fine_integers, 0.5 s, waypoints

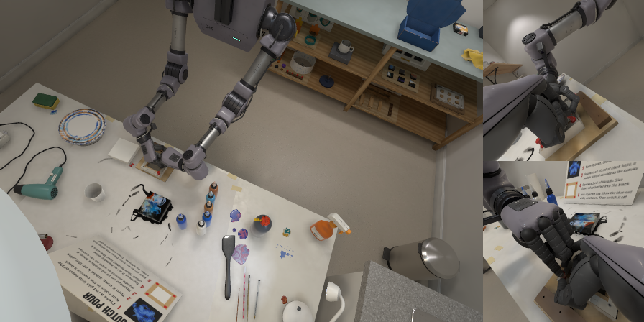R 533 -39 786, -34 64 -69, 93 33 -15, 11, tips 15 28 108, 22 65 110, 5 44 74, -11 40 66, -27 38 60. L 535 -36 809, -6 -43 -90, 13 89 -44, 0, tips 21 -44 80, 21 -50 125, 5 -44 74, -11 -40 66, -27 -38 60. Base. Camera 977 361 1914, -47 -7 -88, -40 91 14
53301,-3914,78634,-14263,-18915,-4342,1077,1515,2836,10806,2249,6472,10967,500,4354,7372,-1132,4026,6586,-2707,3775,5958,53542,-3629,80872,-2174,-30270,6985,0,2099,-4411,8017,2060,-4956,12535,500,-4374,7412,-1127,-3973,6614,-2707,-3774,5962,0,0,0

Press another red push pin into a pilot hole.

53217,-3952,78776,-14262,-18906,-4326,1330,1520,2550,10800,2249,6672,10967,500,4378,7314,-1154,3964,6556,-2732,3769,5968,53234,-3489,80004,-2123,-30312,6757,0,2098,-4421,7996,1960,-3456,11935,500,-4373,7402,-1119,-3974,6605,-2680,-3774,5979,-6,22,3
